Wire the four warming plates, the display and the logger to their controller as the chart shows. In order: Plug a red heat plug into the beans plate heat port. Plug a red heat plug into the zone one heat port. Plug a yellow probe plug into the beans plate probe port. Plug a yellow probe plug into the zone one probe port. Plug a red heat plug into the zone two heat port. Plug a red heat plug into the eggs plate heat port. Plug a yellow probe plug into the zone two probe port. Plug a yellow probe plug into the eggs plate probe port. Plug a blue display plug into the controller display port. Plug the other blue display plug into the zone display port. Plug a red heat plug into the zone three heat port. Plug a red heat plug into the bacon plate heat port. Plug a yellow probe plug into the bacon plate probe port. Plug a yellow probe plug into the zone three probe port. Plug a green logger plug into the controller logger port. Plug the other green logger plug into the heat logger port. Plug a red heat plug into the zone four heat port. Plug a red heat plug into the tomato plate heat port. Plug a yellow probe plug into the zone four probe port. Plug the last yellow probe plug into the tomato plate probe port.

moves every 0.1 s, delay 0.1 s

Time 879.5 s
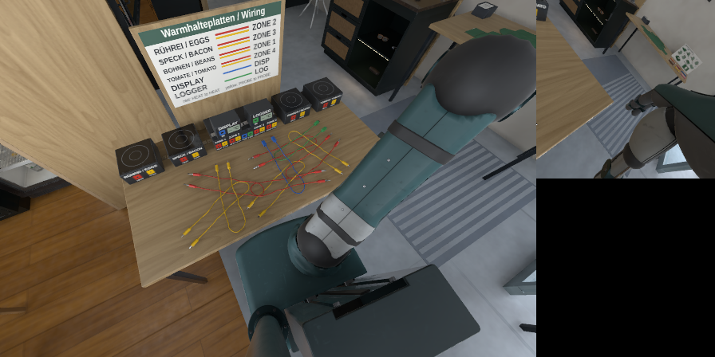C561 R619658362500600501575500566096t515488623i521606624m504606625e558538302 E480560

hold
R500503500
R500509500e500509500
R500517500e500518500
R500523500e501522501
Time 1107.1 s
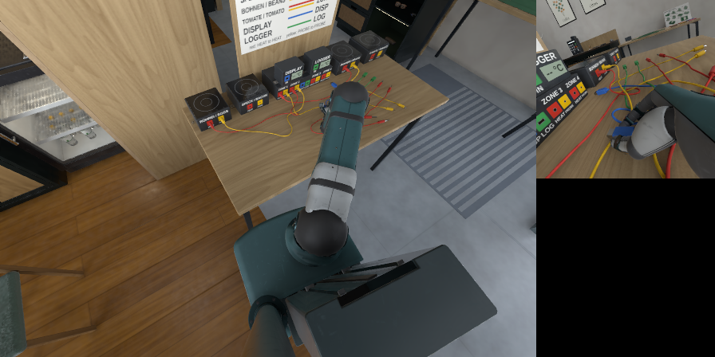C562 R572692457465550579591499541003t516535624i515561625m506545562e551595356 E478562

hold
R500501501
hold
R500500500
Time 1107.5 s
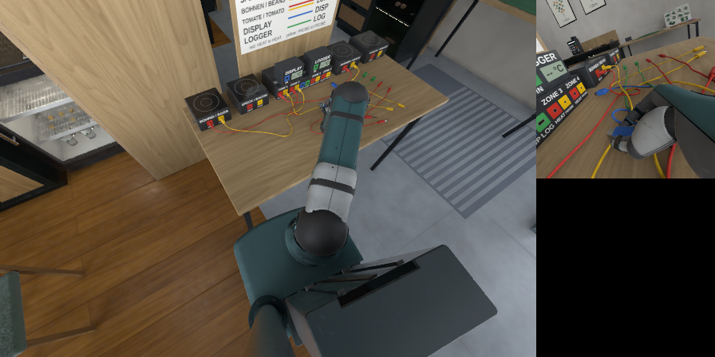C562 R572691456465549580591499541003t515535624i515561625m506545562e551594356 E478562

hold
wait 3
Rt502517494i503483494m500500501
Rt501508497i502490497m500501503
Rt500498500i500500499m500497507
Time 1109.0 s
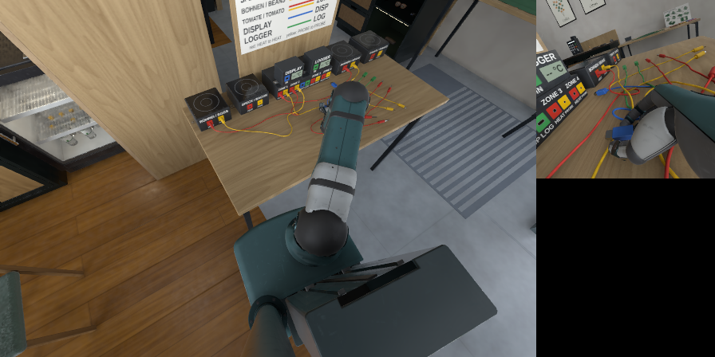C562 R572691456465550579591499541012t515528624i515566625m506543576e551594356 E478562

Ri500500501m500501500
R500502498
R501504494m500501499
R502505490499501501500i499499500
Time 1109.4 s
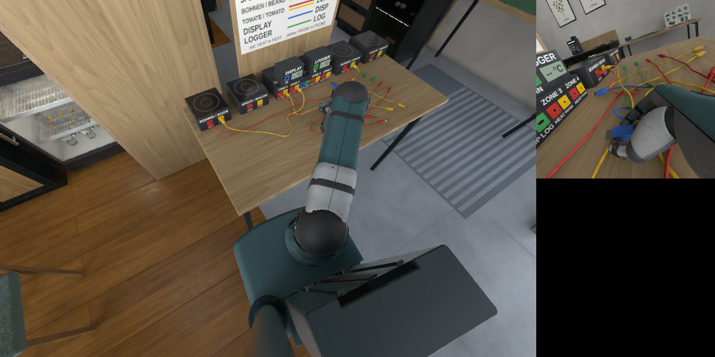C562 R572691456465550579591499541012t515528624i515566626m506544576e551594356 E478562

R504504488499501501500
R503504490t500505500i500492499m501500499
Rm500499499
R500504497t500505500i500492500
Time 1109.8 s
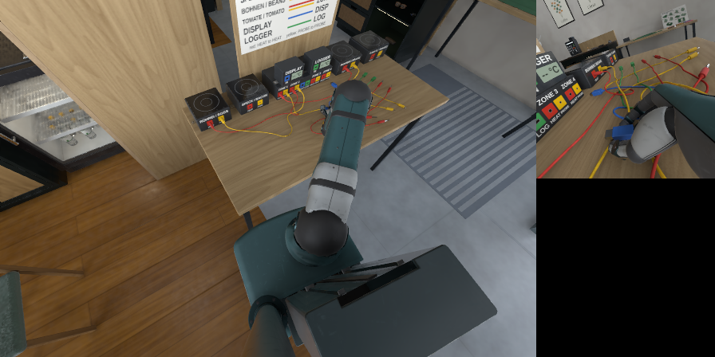C562 R574692453466550580592499540011t515529625i516565626m506544575e552593355 E478562

Rt500501500i500497499
R500504498t500509498i501488497m500500499
R500504498499500501500t501517495i502481493m501500497
Rt502522492i504476491
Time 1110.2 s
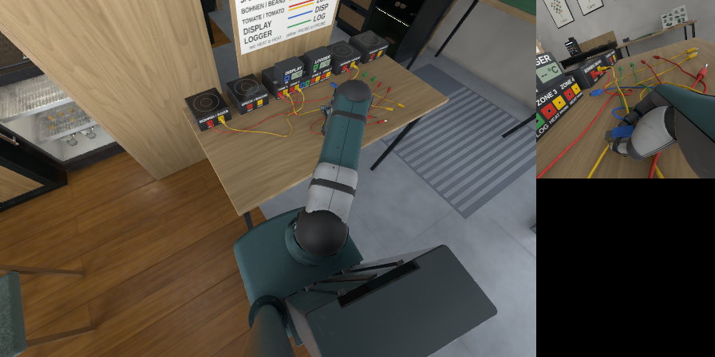C562 R574692452466550580592499539005t515533625i516561626m506544574e552593355 E478562

Ri504477491m501500497
Rm500500497
Rm500500497
Rm500500497
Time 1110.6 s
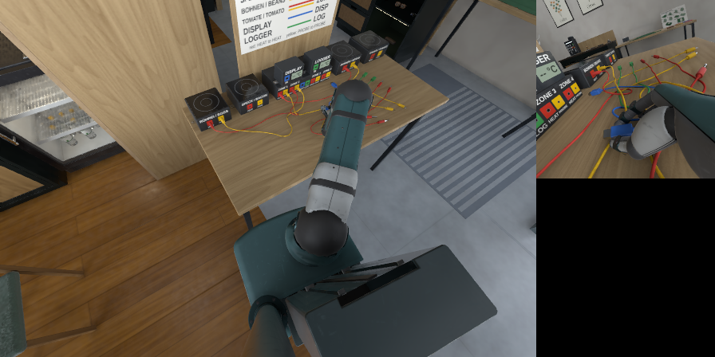C562 R574692452466550580592499539003t516534624i523560626m506544571e552593355 E478562

hold
Rm500500497
hold
hold
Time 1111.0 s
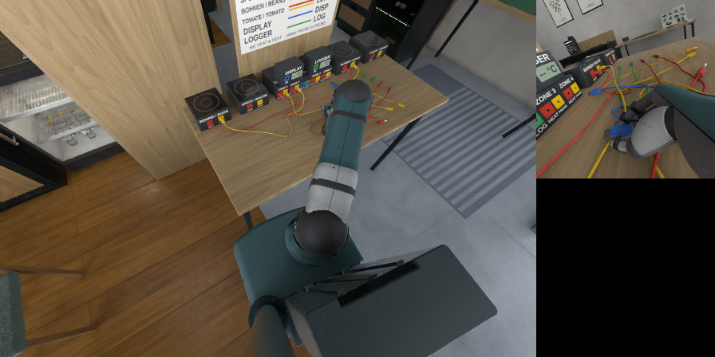C562 R574692452466550580592500539003t517534624i522560626m506544567e552593355 E478562

Rm501500497
hold
R499499500
R498491500m500500498
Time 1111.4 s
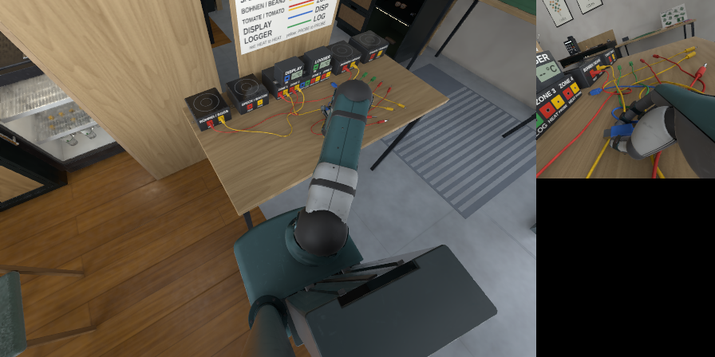C562 R574692452466550580592500539003t516534624i522559626m507545564e552592355 E478562

R497482500500500501500t501519494i497480492
R494476500499500502500t501513496i496486495
R486474500497499505500t502509497i496489496
R473473500493499509500t502510497
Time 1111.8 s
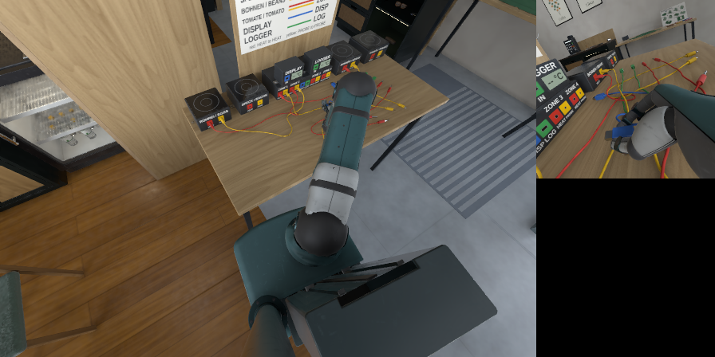C562 R572684452465550579592503539004t514533624i517560626m506545563e551586354 E478562

R462476499490499512500t502511497i501487496
R455483499488499513500t501514496i502486495
R451490500487499513500t501516495i503484494
R451496500487500513500t501518494i503482493
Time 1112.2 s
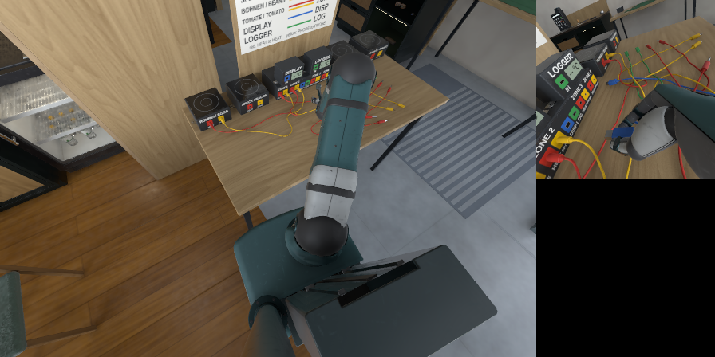C562 R554675451454554570589525538005t515533625i516560626m506545563e543573350 E478562

R456498499488500511500t502520493i504480492
R467499499490500508500t502522493i503479492
R479500500493500505500
R490499501t502520493i502480492
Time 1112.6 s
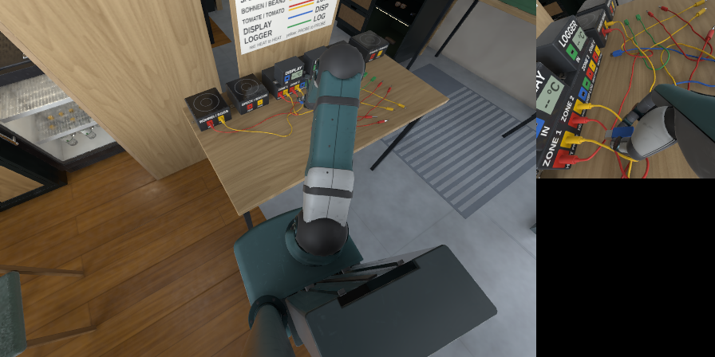C562 R538675450446558562584544532004t515533625i515559626m506545563e535568348 E478562

R497499500t501513496i502485495
Rt501510497i502488496
hold
B499500498
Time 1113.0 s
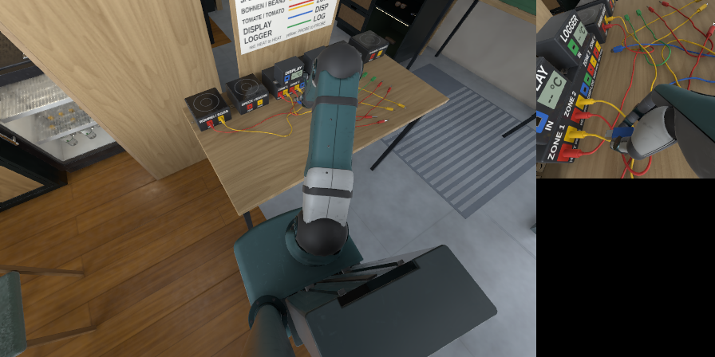C562 R536675450446558561584545532005t515533625i515560626m506545563e534568348 E478562

B496500488
B490500474
R502500500 B485500461
B480501452
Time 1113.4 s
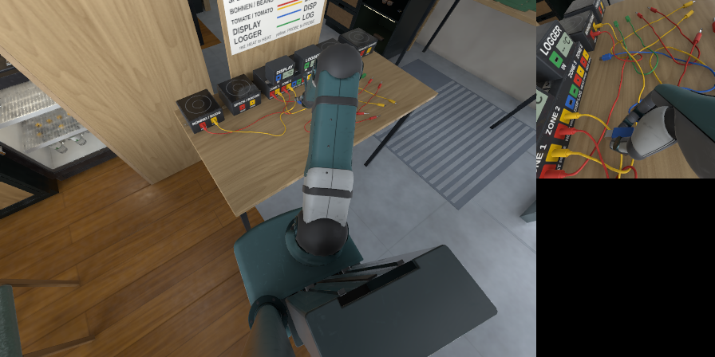C562 R536675450446558561584545532005t515532625i516560626m506545563e532568349 E478562

B477501443
R501499499 B475501439
B474501436
R501500500500500500500 B475501436
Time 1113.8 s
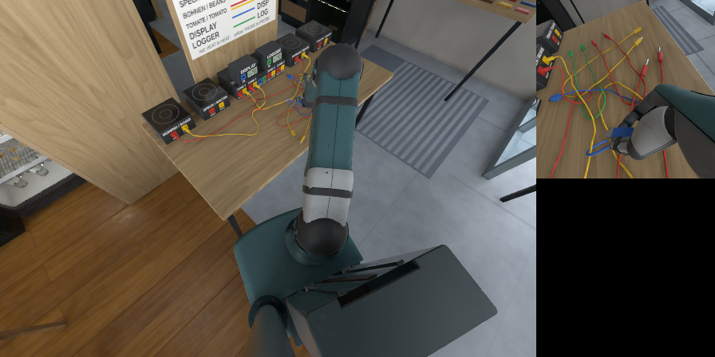C562 R537675450446558561584545532005t515532625i516560626m506545563e531568350 E478562

B477501440
R500500500 B480501448
B484500459
B490500472
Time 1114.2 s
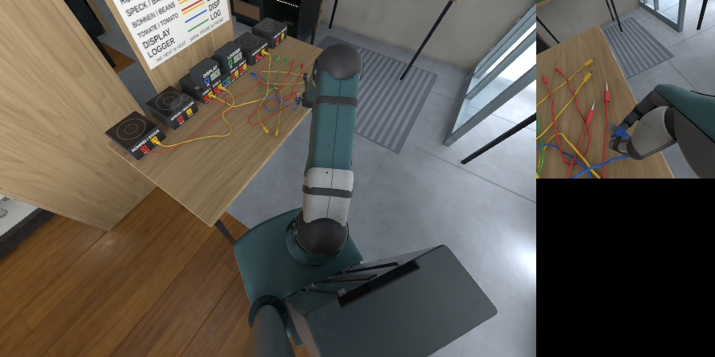C562 R536675450446558561584545532005t516532625i516559626m506545563e534568349 E478562

R499500500 B496500485
R498501501
Rt499511497i502489497
hold
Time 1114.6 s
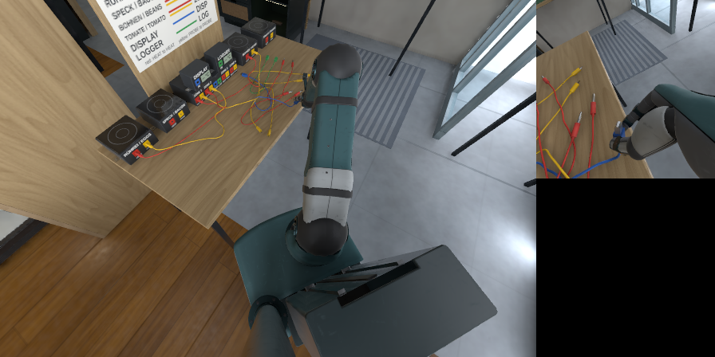C562 R536675450446558561584545532004t515533625i516559626m506545563e534568348 E478562

R501499499
hold
hold
hold
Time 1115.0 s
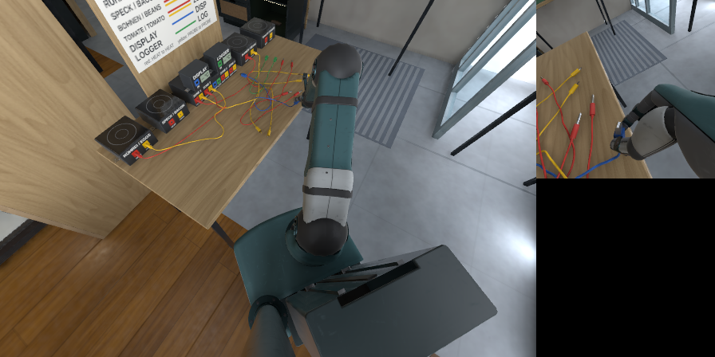C562 R536675450446558561584545532005t514533625i516560626m506545563e534568348 E478562

hold
hold
hold
R490500500500498500500
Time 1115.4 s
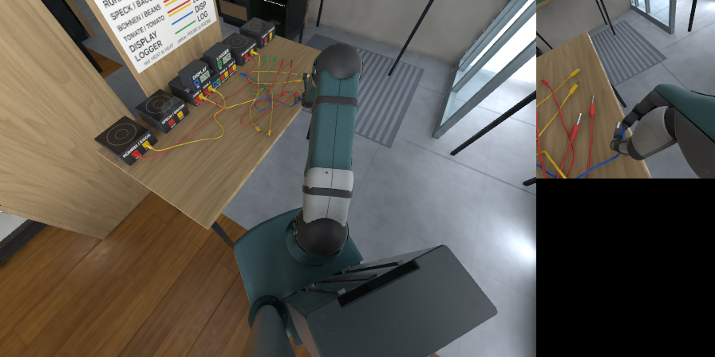C562 R536675450446558561584545532005t514533625i516560626m506545563e534568348 E478562

R479500499500496500500
R466499499500494500500
R456499499500493500500
R450500499500492500500
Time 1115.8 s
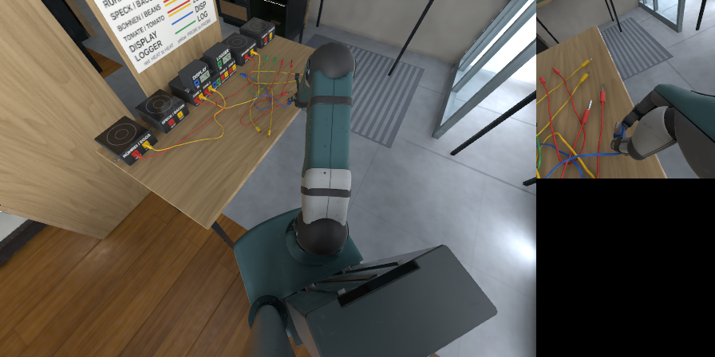C562 R522674450441558556581545538004t514533625i516559626m506545563e528567348 E478562

R447500499500491500500t502510497
R446500499500491500500
R446500498500491500500
R445500498500491500500
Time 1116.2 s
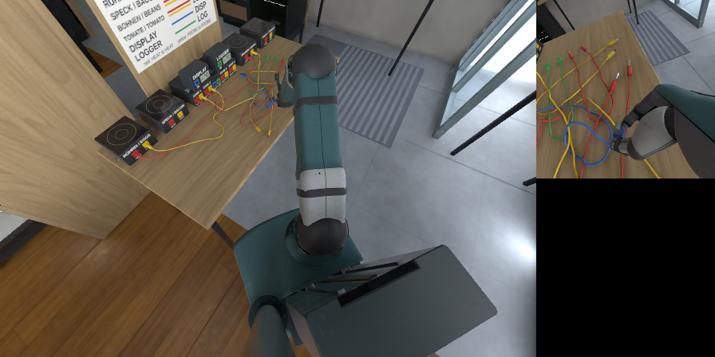C562 R502675449435558549576545548005t514533625i516559626m506545563e521568349 E478562

R445499499500491500500
R446499499500492500500
R446500498500492500500t502511497i501489496
R448500498500492500500
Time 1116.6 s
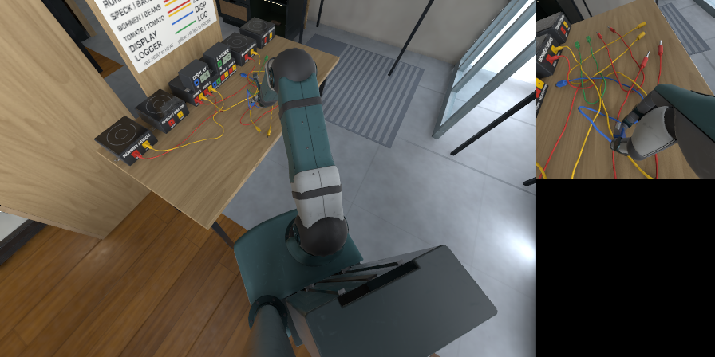C562 R475674448428558539568545558005t514532625i516559626m506545563e509571348 E478562

R452500498500493500500
R463500499500495500500
R476499499500497500500t502511497
R488500499500498500500
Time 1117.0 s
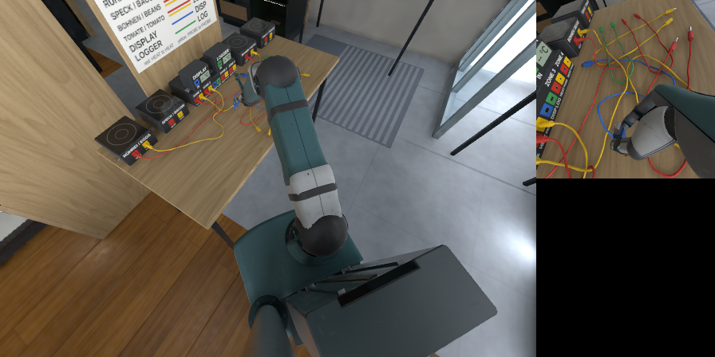C562 R460675448426558533563545563005t514532625i516559626m506545563e503574348 E478562

hold
R499500500i502490497
hold
hold
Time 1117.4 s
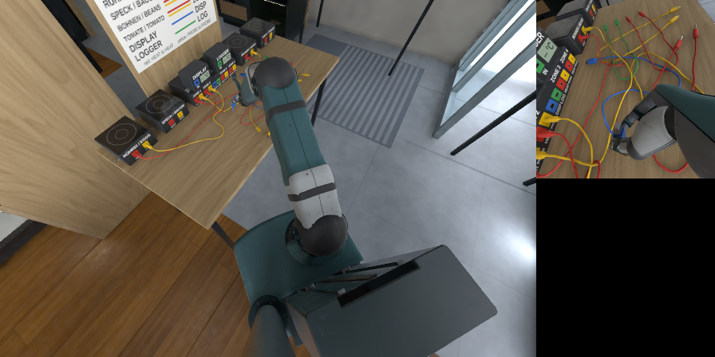C562 R458674448425558532562545564005t515532625i516559626m506545563e502574348 E478562

hold
B504500496
B516500485
B531499469
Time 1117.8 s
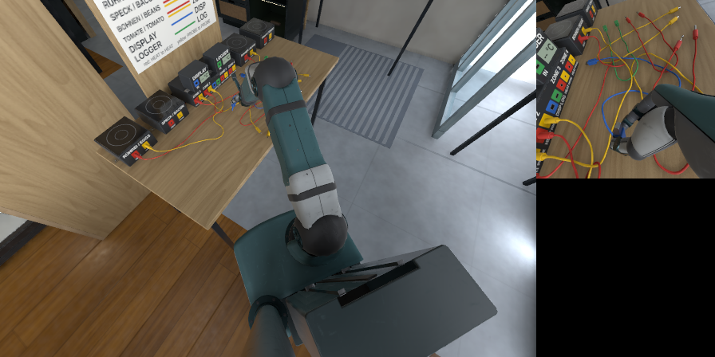C562 R458674448425558532562545564005t515532625i516559626m506545563e501574348 E478562

R500503503500500500500 B544498454
R501502502 B550497449
B548498452
B541498460
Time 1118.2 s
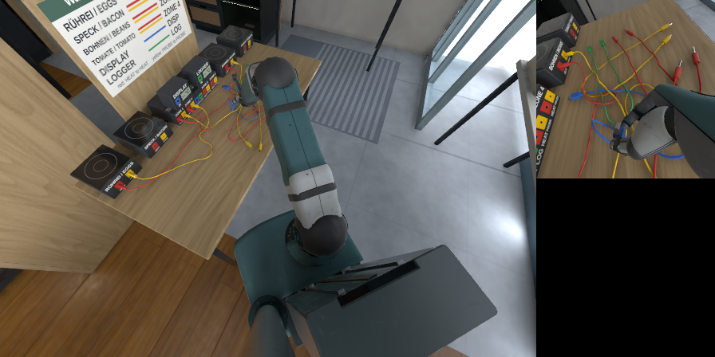C562 R458675448425558532562545564005t515532625i516559626m506545563e501574345 E478562

B528499472
B513499488
R499498497
hold
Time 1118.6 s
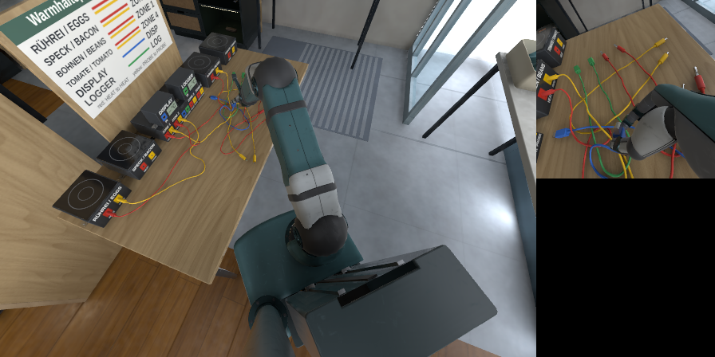C562 R458675447425558532562545564005t515532625i516559626m506545563e502574348 E478562

hold
hold
R501499500
hold
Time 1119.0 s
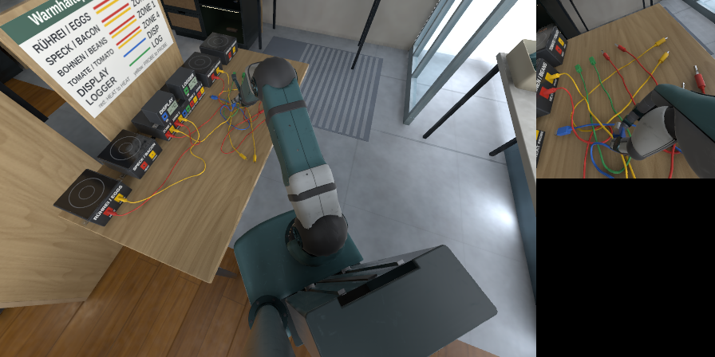C562 R458675447425558532562545564005t515532625i516559626m506545563e501574348 E478562

hold
hold
E508500
E532500
E565500
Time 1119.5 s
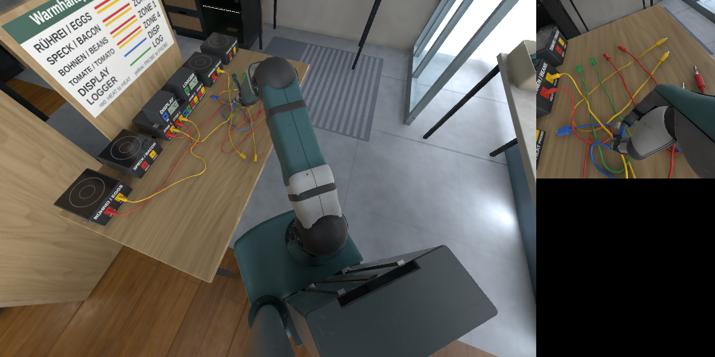C562 R459674448425558532563545564005t515532625i516559626m506545563e502574348 E478562

E595500
E610500
E608500
E586500
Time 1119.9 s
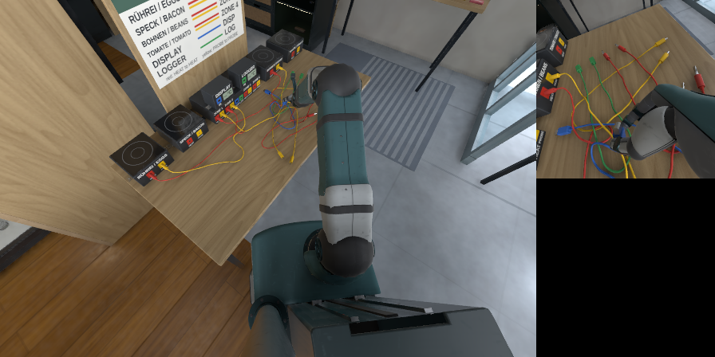C562 R535674448441558556581545539005t515532625i516559626m506545563e542574340 E498562

E552500
hold
hold
hold
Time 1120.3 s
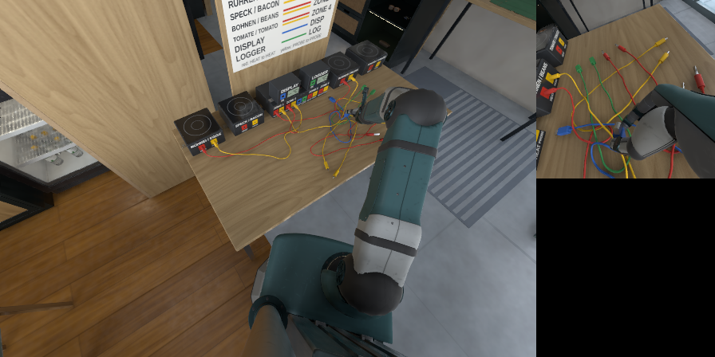C562 R597674427460558571588545513005t515532625i516559626m506545563e571574322 E515562

hold
hold
hold
R496495505501497497500t503512497i501490497
R492490510503493493500
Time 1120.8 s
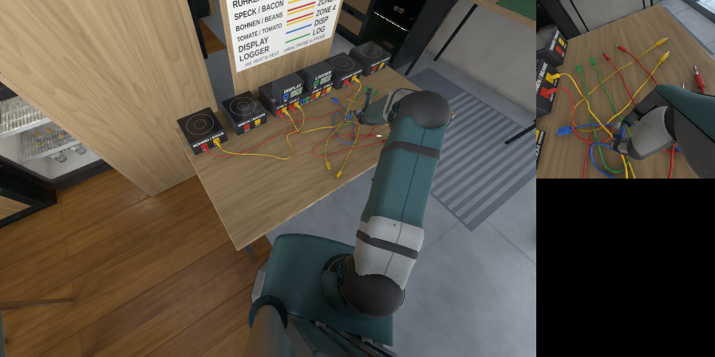C562 R597674428460558571589543515005t515533625i516559626m506545563e571574322 E516562

R488484515505489489500
R485481519506486486500
R483479521506486485500
R482479521506486485500t500511497
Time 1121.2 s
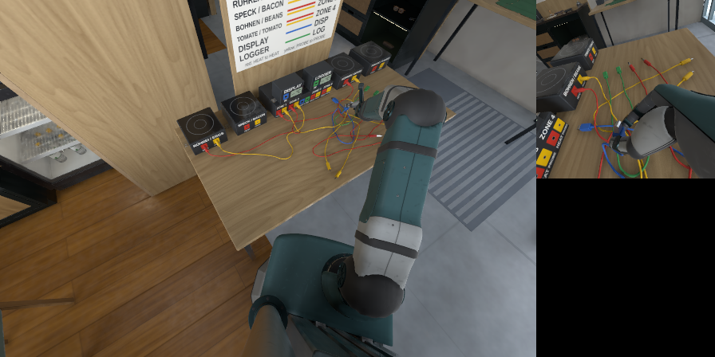C562 R592667434458561568591526532004t517533625i516560626m506545563e569574322 E516562

R478480518505486485500
R473483513504486485500
R468489504501487488500
R464495496497488491500
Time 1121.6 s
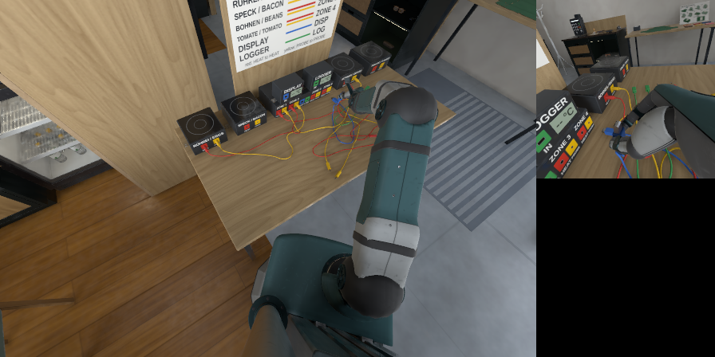C562 R582659441459566563585503552004t516533625i516560626m506545563e565573323 E516562

R463499491495489493500
R464502488494490494500
R463504486494490495500
R464505485494490495500t500512496i502488496
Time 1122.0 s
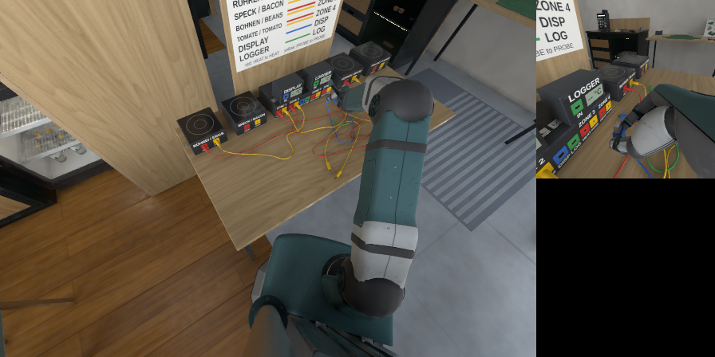C562 R564660435458576549575499566004t516533625i516560626m506545563e557567321 E516562

R465506484494490494500t500511497i502489497
R466508482494489493500
R469511479494489493500
R470512478494488493500
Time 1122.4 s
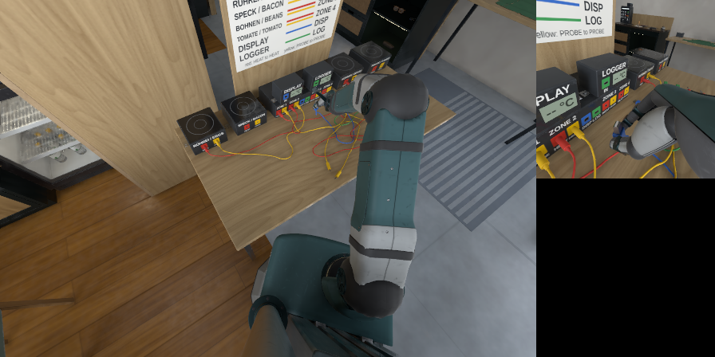C562 R552663428458583537564498577004t516533625i516560626m506545563e553564319 E516562

R472512477495488492500i501488496
R472513476495488492500i501489496
R473514476495488492500
R473514476496487492500
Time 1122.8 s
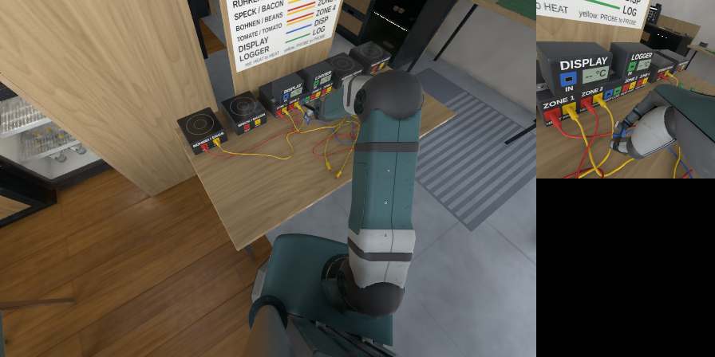C562 R539670415464591521547498588004t516533625i516560626m506545563e547560317 E516562

R472514476496487493500
R472514476496487493500
R473514476496487493500
R475513478496487493500
